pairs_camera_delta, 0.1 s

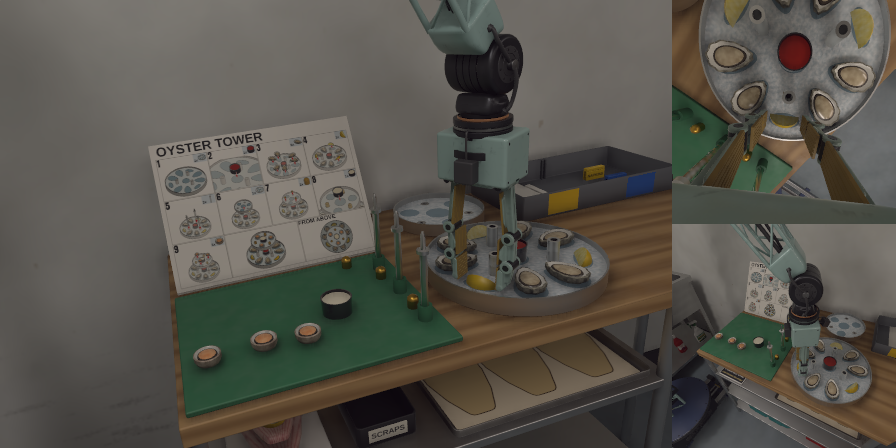R 247 76 934, 9 92 38, 74 19 -64, 68. Base. Camera 505, -9 -92 -38

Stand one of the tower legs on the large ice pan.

position x=-6 y=-34 z=-13 rotation rx=+0.0 ry=+0.0 rz=+0.0 grip=-1 | base forward=+0 left=+0 turn_left=+0.0
